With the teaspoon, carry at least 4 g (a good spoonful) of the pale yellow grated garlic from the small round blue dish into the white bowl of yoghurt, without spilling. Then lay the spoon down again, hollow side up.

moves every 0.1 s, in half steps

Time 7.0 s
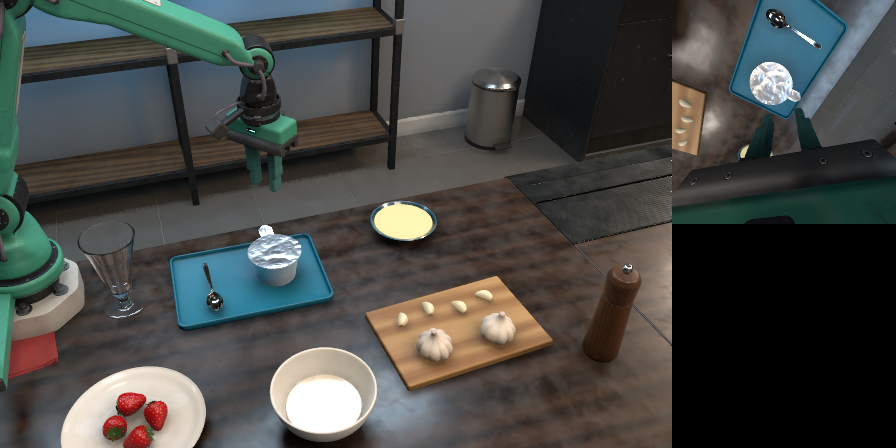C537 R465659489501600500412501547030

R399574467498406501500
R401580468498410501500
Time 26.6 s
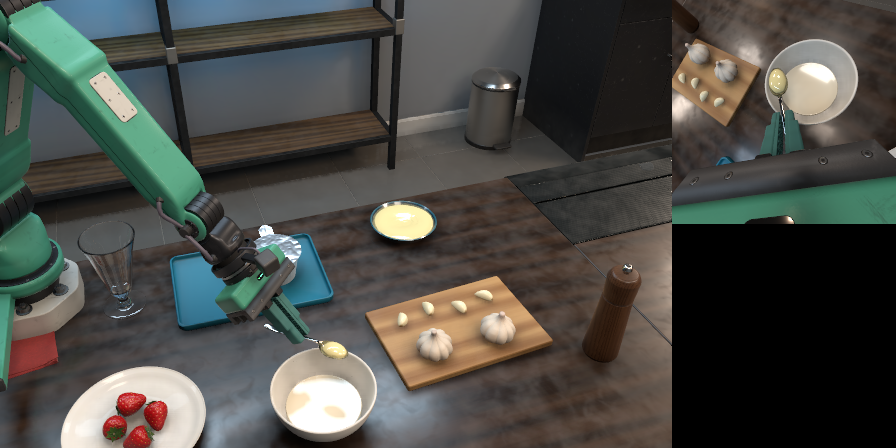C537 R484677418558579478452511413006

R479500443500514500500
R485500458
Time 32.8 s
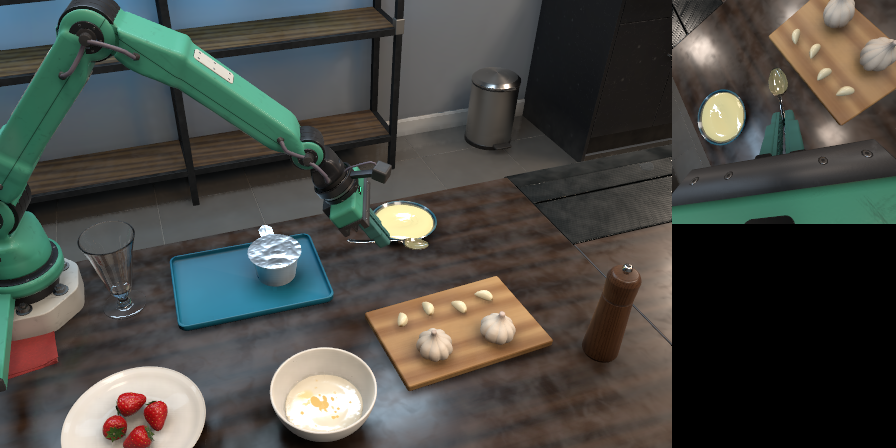C537 R520679478557582505496510401006

R555578581502486483500
R540596558
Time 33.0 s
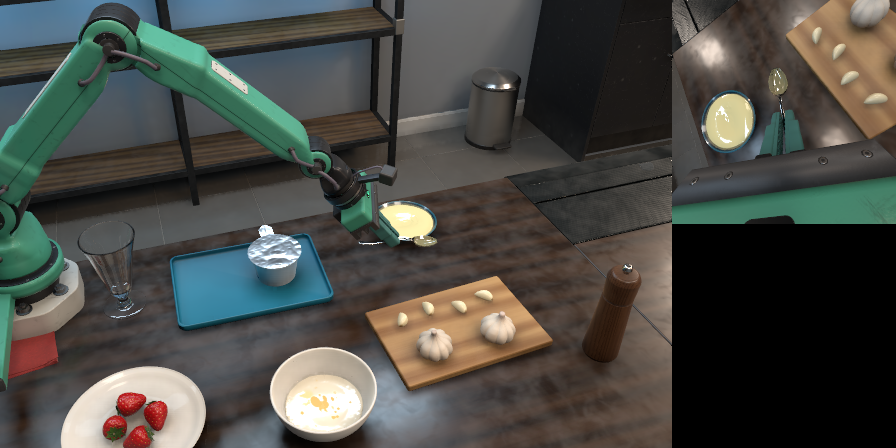C537 R524685485561579508500510401006

R525596539500494497500
R513580520
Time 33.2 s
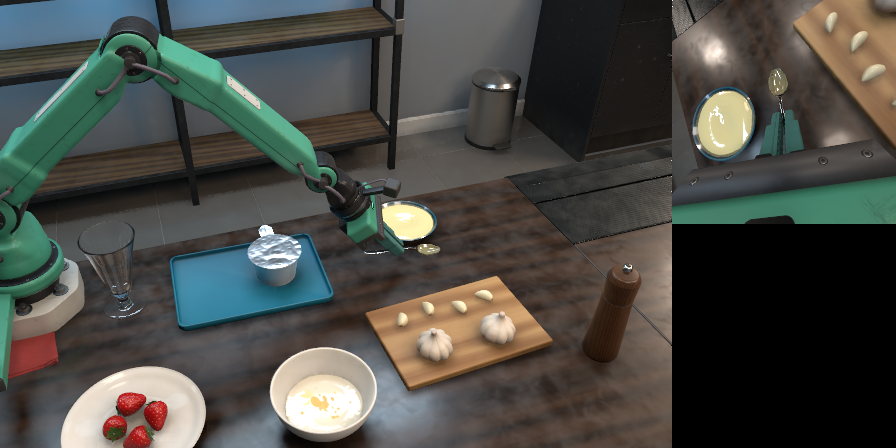C537 R526694488561579509502510401006

R506556511
R502534503
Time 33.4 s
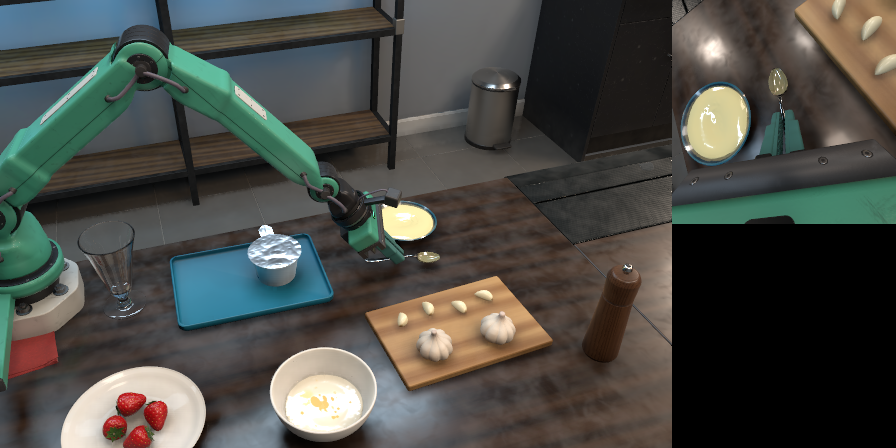C537 R527698489561579509502510401006

R501518502
hold
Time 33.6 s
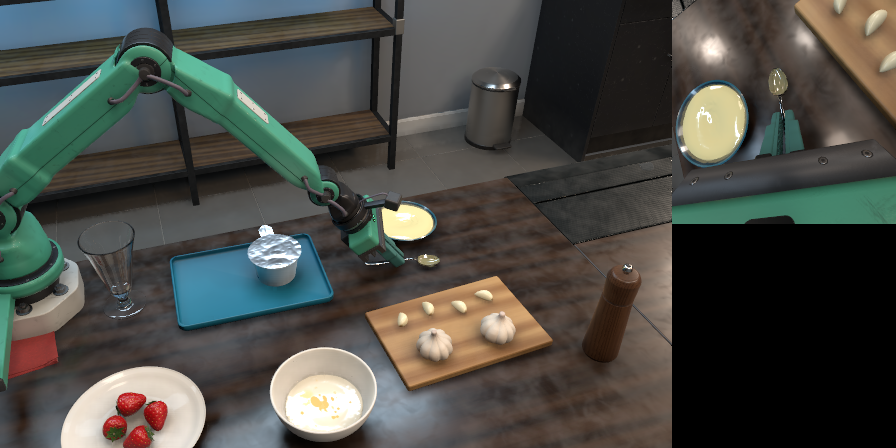C537 R527699489561579509502510401006

hold
hold
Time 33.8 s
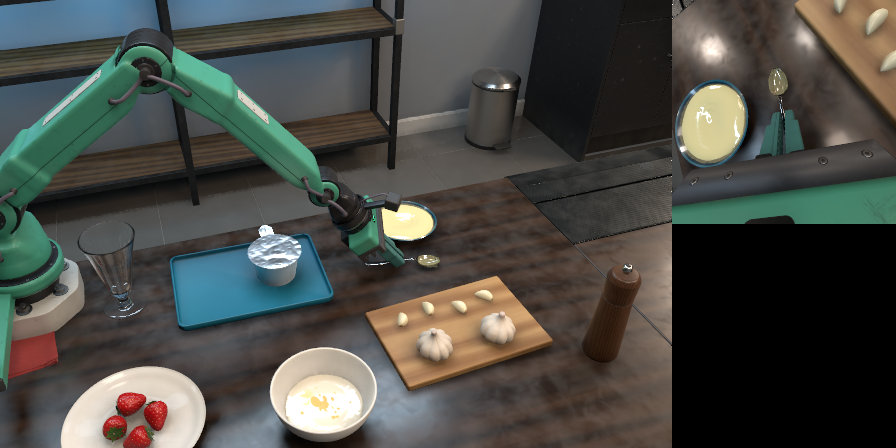C537 R527700489561579509502510401006

R500500500500500500514
hold
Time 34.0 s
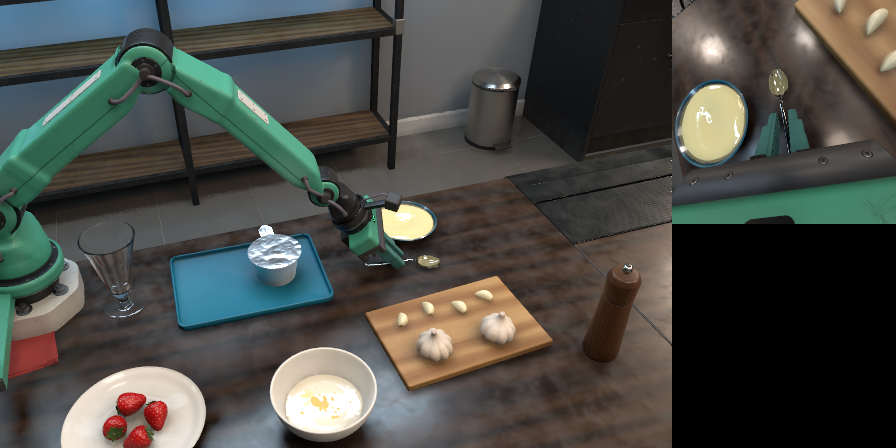C537 R527700489561579509502510401020

hold
hold
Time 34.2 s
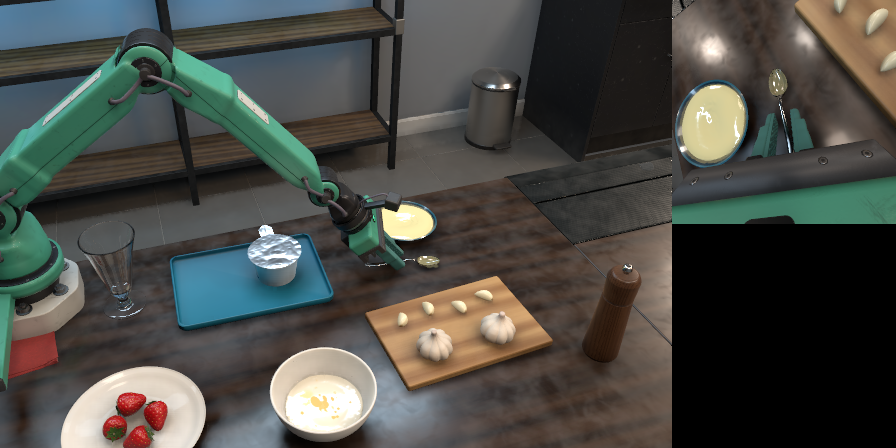C537 R527700489561579509502510401020

hold
R500494500
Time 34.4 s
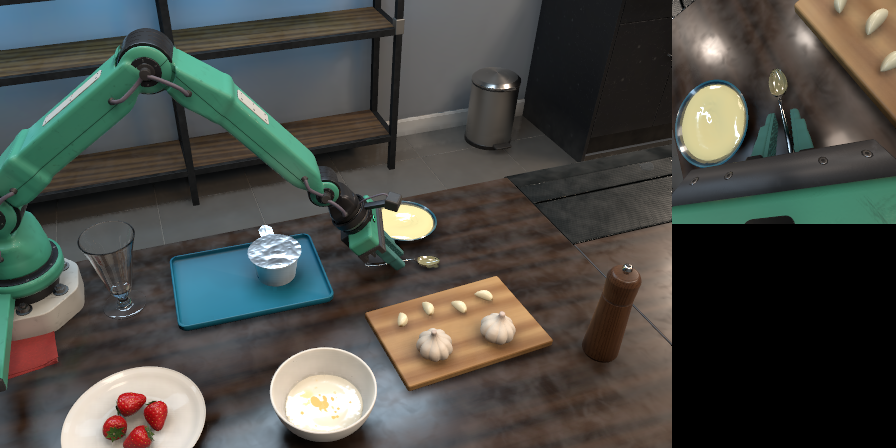C537 R527700489561579509502510401020

R500484500
R500466500500500503500
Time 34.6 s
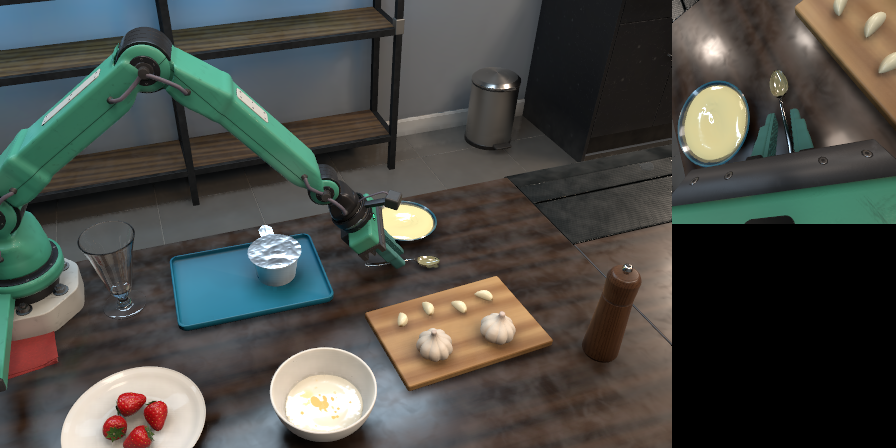C537 R527698489561579509502510401020

R499448498499500506540
R499428498498500514540
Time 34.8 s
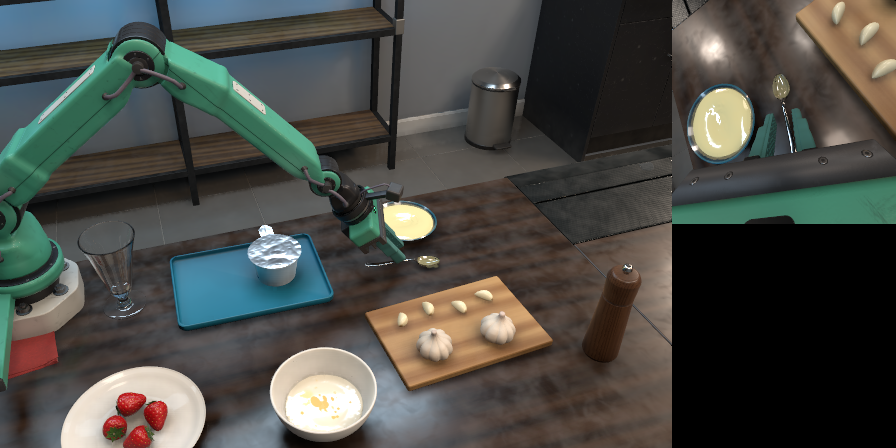C537 R527694489559580509502510401034

R496416498497500522540
R494416499495500529521
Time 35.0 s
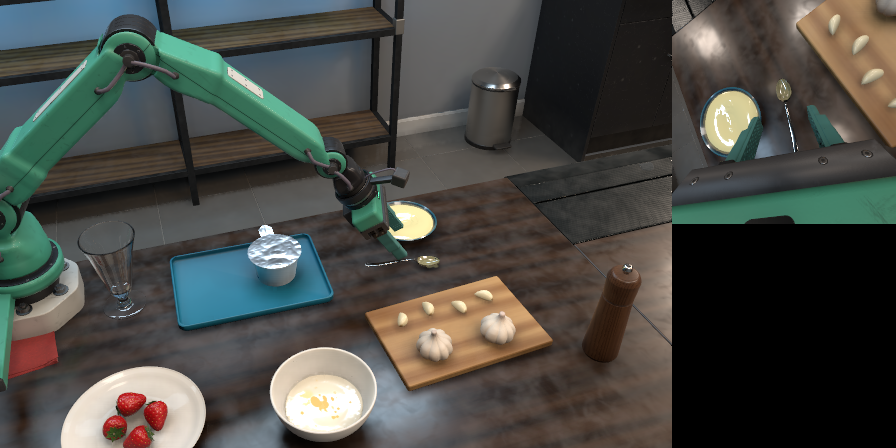C537 R526686489554584508501509400066

R492424499495500532500
R493440501496500528500
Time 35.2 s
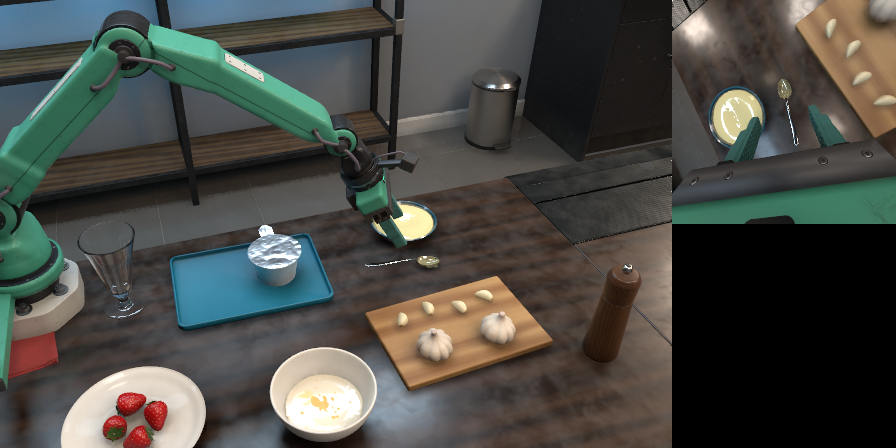C537 R526680488545589507500508400066

R494456499497500522500
R497476500
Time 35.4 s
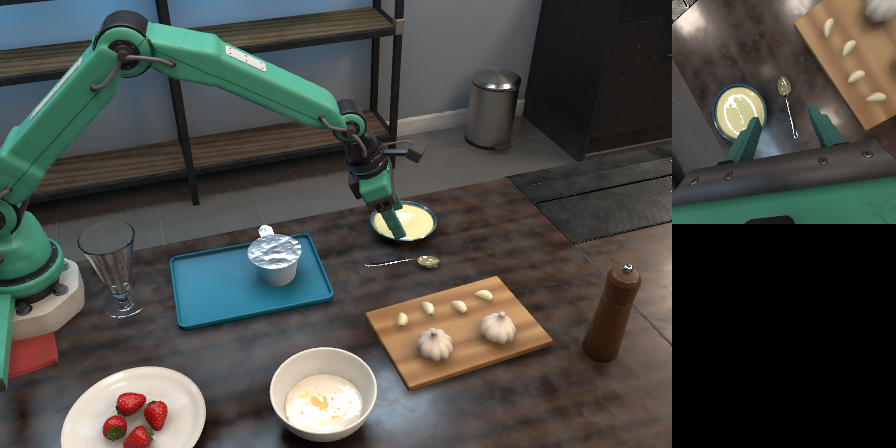C537 R525676488540592506500507400066

hold
hold
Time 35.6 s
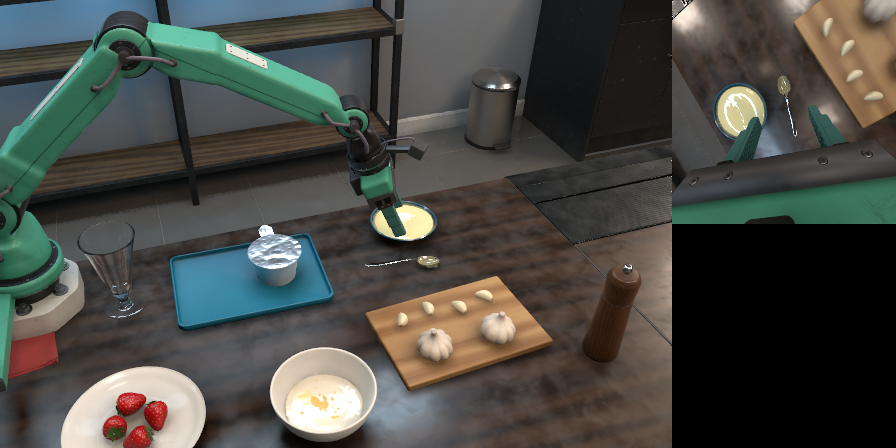C537 R525676488539592506500507400066

hold
R500500500500500500500
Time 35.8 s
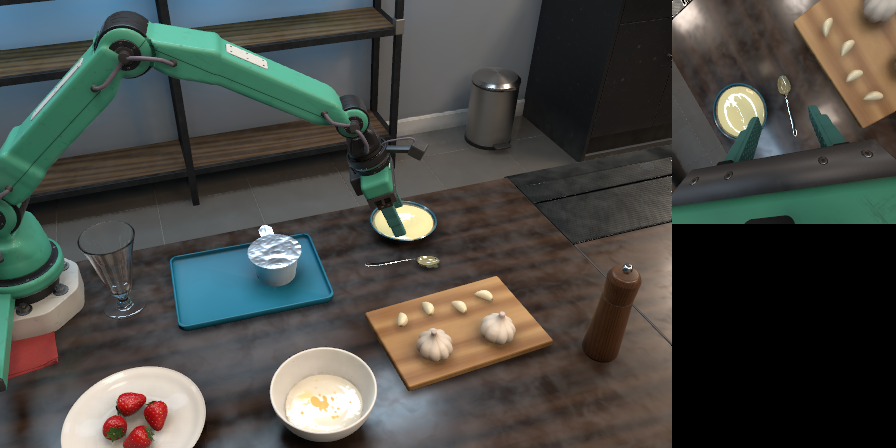C537 R525676488539592506500507400066

hold
hold
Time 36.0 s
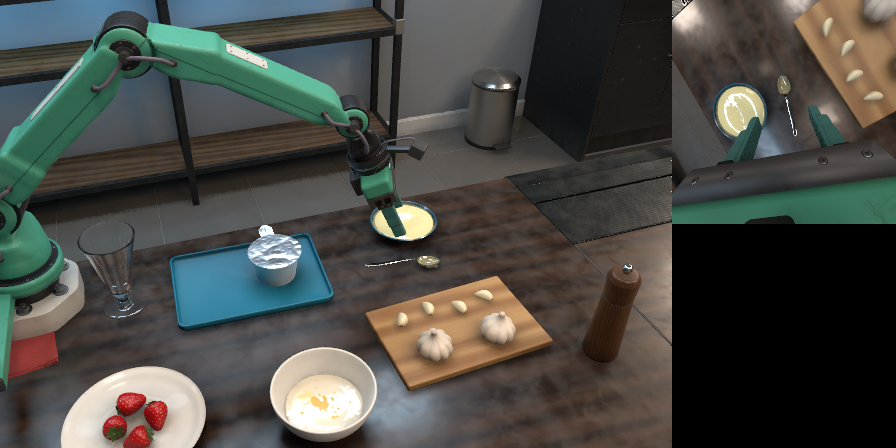C537 R525676488538592506500507400066

hold
hold
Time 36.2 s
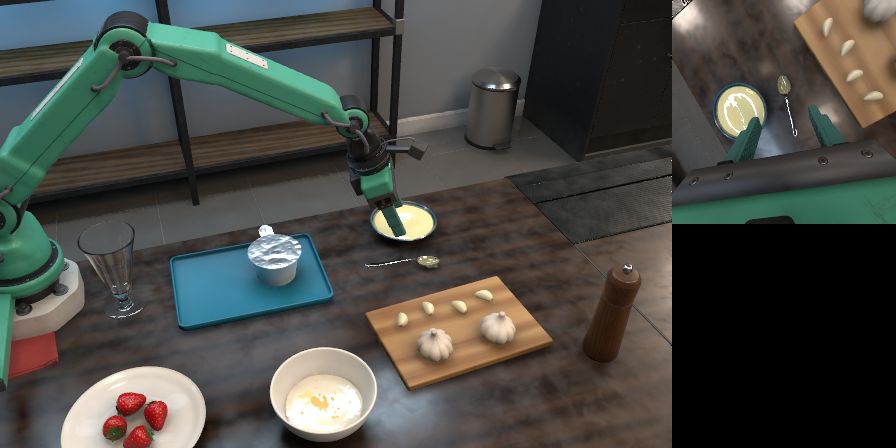C537 R525676488538592506500507400066

hold
hold
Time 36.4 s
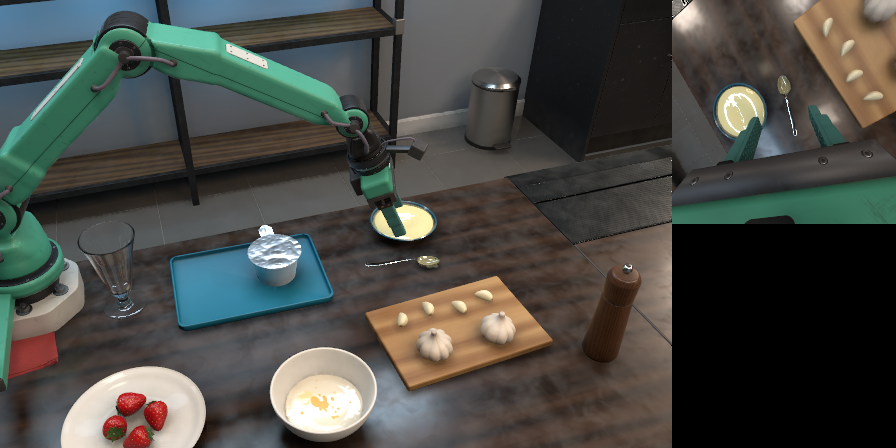C537 R525676488538592506500507400066

hold
hold
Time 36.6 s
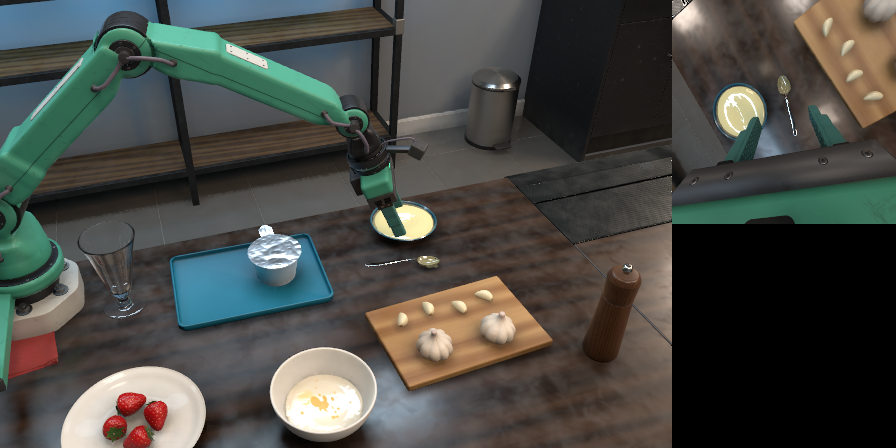C537 R525676488538592506500507400066

hold
hold
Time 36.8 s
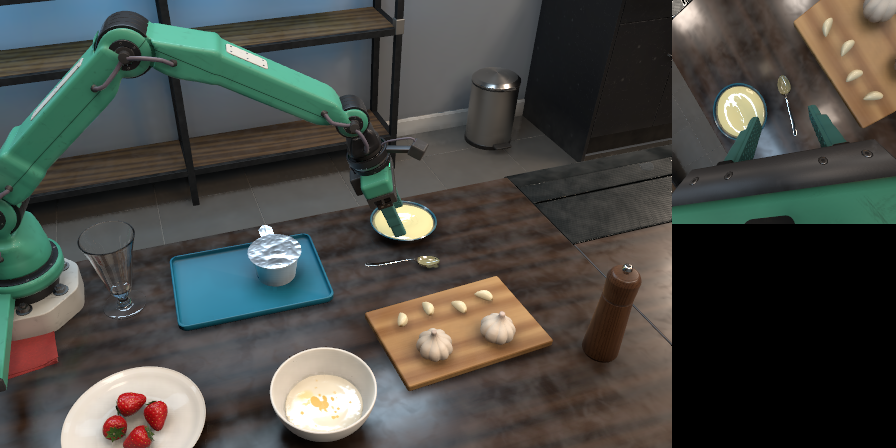C537 R525676488538592506500507400066

hold
hold
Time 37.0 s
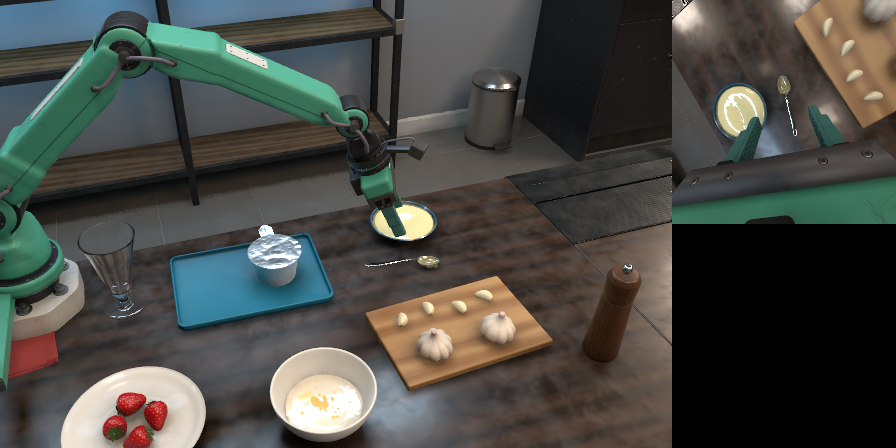C537 R525676488538592506500507400066

done
